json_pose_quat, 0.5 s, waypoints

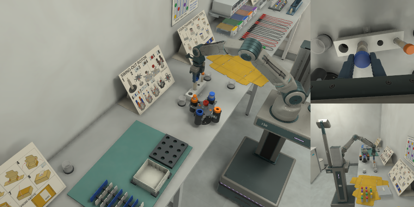R 112 -573 935, 0 -1 -100, -100 7 0, 32. Base. Camera 1440 39 2083, -59 -42 -69, -57 82 -1
{"arm": {"position": [0.112, -0.573, 0.935], "rotation": [0.005, 0.683, -0.731, 0.003], "gripper": 0.032}, "base": [0.000, 0.000, 0.000]}

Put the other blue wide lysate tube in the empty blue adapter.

{"arm": {"position": [0.150, -0.520, 1.023], "rotation": [0.005, 0.686, -0.728, -0.001], "gripper": 0.029}}
